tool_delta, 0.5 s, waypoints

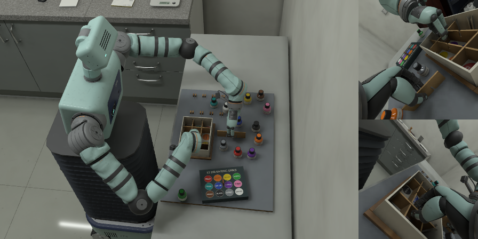R -62 1432 995, 1 100 8, 16 -8 98, 0, tips 12 33 104, 17 44 105, 3 45 105. L 96 1434 1047, 1 100 0, 15 0 99, 13, tips 12 -27 104, 18 -53 106, 3 -52 105. Base. Camera 1482, -7 78 62, 100 9 0

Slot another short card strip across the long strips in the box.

R500500501500500500506t500496500i500503500m500504500 L500500500500500500487t500490500i500511499m500509500 B500500500
